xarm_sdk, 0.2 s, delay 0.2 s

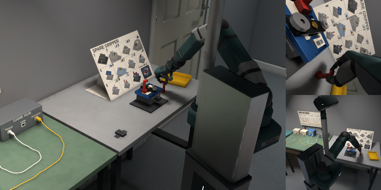R 133 673 70, 37 17 -91, -38 93 2, 10, tips 15 29 124, 15 64 126, 6 45 63. Base. Camera -1063 -760 1017, 52 70 -49, 82 -57 6
arm.set_servo_cartesian([133.3, 673.1, 69.7, 178.9, 23.9, -158.3])
arm.set_gripper_position(91)
arm.move_thumb(14.6, 29.2, 124.2)
arm.move_index(15.0, 64.1, 125.6)
arm.move_middle(6.3, 44.8, 63.4)
base.move(0.0, 0.0, 0.0)

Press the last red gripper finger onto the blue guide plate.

arm.set_servo_cartesian([132.8, 671.5, 67.2, 178.2, 37.8, -147.5])
arm.set_gripper_position(0)
arm.move_thumb(16.3, 38.0, 122.5)
arm.move_index(16.3, 56.3, 123.6)
arm.move_middle(6.3, 44.9, 63.4)
